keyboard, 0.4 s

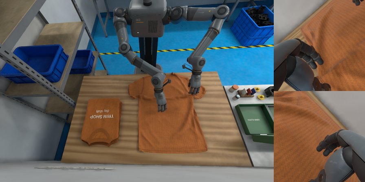R 118 894 364, -1 100 0, 19 0 -98, 70, tips 17 3 124, 28 90 125, 6 90 124, -16 90 121. L 348 872 477, 0 100 0, 2 0 100, 44, tips 17 -17 123, 26 -77 125, 6 -78 124, -15 -77 121. Base. Camera 957, -7 87 48, 100 8 0

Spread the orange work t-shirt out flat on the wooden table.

R> d2 f14 w1 q2 L> a4 f10 w60 x14 thumb 0 -5 -1 index 0 5 0 middle 0 3 0 ring 0 1 0
